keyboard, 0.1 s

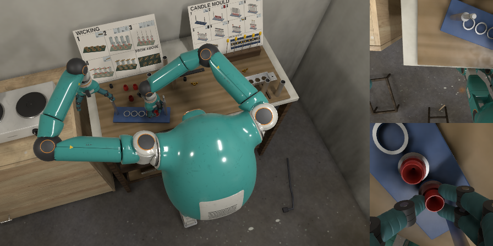R -169 1280 750, 6 100 7, 52 -9 85, 11, tips 0 -13 144, 12 15 147, -12 13 146. L -405 1069 679, 0 100 0, 96 0 27, 126, tips 0 75 145, 12 -74 147, -12 -74 147. Base. Camera 2193, -2 88 47, 100 2 0

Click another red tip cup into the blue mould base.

R> r6 x11
